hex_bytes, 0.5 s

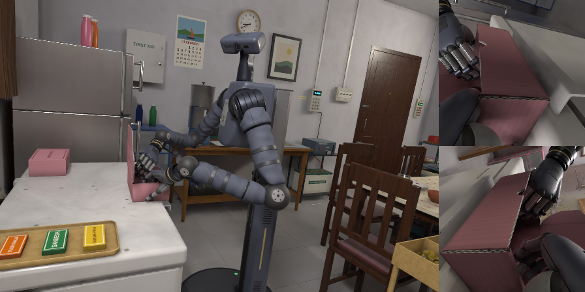R -306 386 1175, -56 77 -31, 38 -10 -92, 47, tips 15 16 124, 21 81 126, 4 77 125, -12 78 121, -27 79 109. L -224 414 997, -59 79 -17, 38 8 -92, 5, tips 12 -38 124, 20 -58 123, 4 -58 125, -12 -60 122, -28 -61 109. Base. Camera 1281, 2 19 98, 99 -10 0

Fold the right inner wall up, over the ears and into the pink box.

89974786680BBD77FF9508028368018008008007FF80B8018017B780180179E800800800800800800800FFF800800800800800800800800800800800800800800800800800800
